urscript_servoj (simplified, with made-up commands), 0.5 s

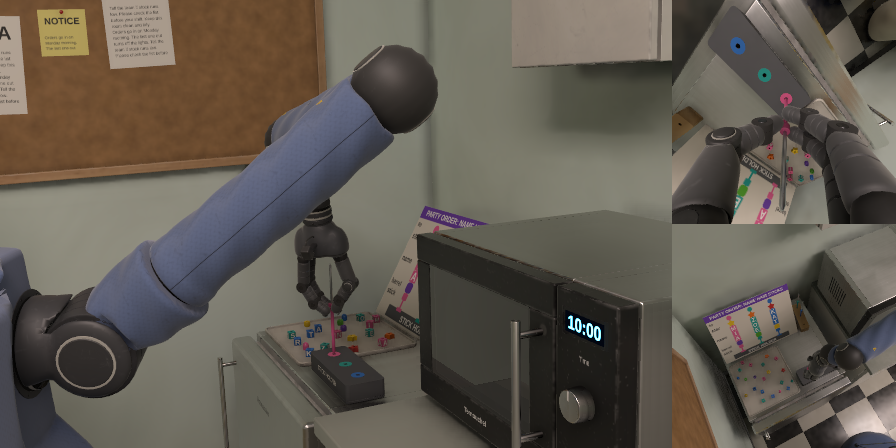R joints 9 128 -2 128 -68 25 65, 505 -569 150, 14 -9 -99, 40 92 -3, 1, tips 0 -12 177, 15 6 176, -15 15 179. Torso joints 481. Base. Camera -1040 -617 597, 98 2 -18, 1 -100 -5
servoj([0.1656, 2.2357, -0.0333, 2.2337, -1.1901, 0.4365, 1.1303])
rq_move(254)
set_thumb([0.000, -0.012, 0.177])
set_index([0.015, 0.006, 0.176])
set_middle([-0.015, 0.015, 0.179])
set_torso([0.481])
set_base([0.000, 0.000, 0.0000])

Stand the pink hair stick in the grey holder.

servoj([0.1628, 2.2293, -0.0372, 2.2390, -1.1872, 0.4261, 1.1340])
rq_move(255)
set_thumb([0.000, -0.006, 0.174])
set_index([0.015, 0.007, 0.176])
set_middle([-0.015, 0.007, 0.176])
set_base([0.000, 0.000, -0.0004])
